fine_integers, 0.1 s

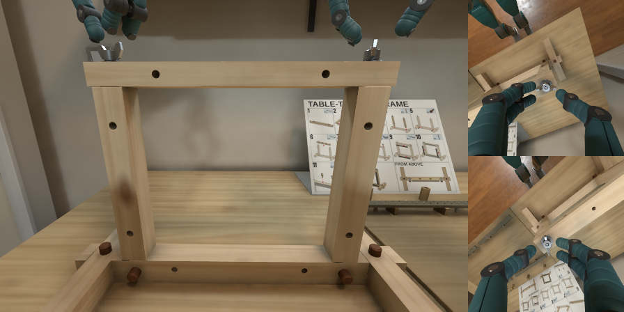R 460 -162 347, 1 0 -100, 58 82 1, 31, tips 0 -24 146, 12 23 146, -12 24 147. L 466 145 349, -1 1 -100, 49 87 0, 30, tips 0 24 146, 12 -23 147, -12 -23 147. Base. Head 0 15. Camera 201 0 266, 96 0 -27, 0 -100 0
46045,-16189,34681,9486,29855,79,3071,0,-2420,14583,1152,2323,14633,-1152,2398,14708,46623,14470,34928,-7984,-30317,-62,3037,0,2417,14555,1151,-2346,14680,-1151,-2314,14661,0,0,0,-4,2686

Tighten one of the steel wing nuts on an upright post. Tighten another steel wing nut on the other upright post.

46133,-16286,34681,1989,31360,70,3065,0,-2508,14566,1152,2335,14628,-1151,2408,14702,46522,14468,34928,-3415,-31159,-46,3138,0,2371,14497,1151,-2334,14686,-1151,-2350,14670,0,-15,-1,-15,2692
